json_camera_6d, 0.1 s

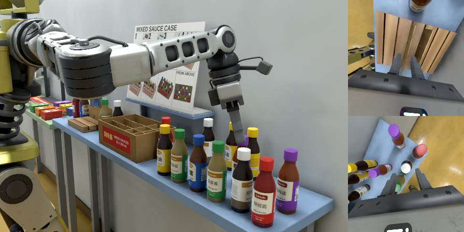R 146 39 725, 25 95 19, -12 22 -97, 50. L -363 -58 1490, -1 97 22, 79 -13 60, 26. Base. Camera 390, 0 -97 -23
{"right": {"position": [0.146, 0.039, 0.725], "rotation": [0.960, -0.223, -0.171, -0.121, 0.223, -0.967], "gripper": 0.050}, "left": {"position": [-0.363, -0.058, 1.490], "rotation": [-0.618, -0.182, 0.764, 0.786, -0.131, 0.604], "gripper": 0.026}, "base": [0.000, 0.000, 0.000]}

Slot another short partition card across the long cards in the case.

{"right": {"position": [0.146, 0.039, 0.724], "rotation": [0.960, -0.223, -0.171, -0.121, 0.223, -0.967], "gripper": 0.050}, "left": {"position": [-0.363, -0.041, 1.494], "rotation": [-0.618, -0.182, 0.765, 0.786, -0.133, 0.604], "gripper": 0.026}, "base": [0.000, 0.000, 0.000]}
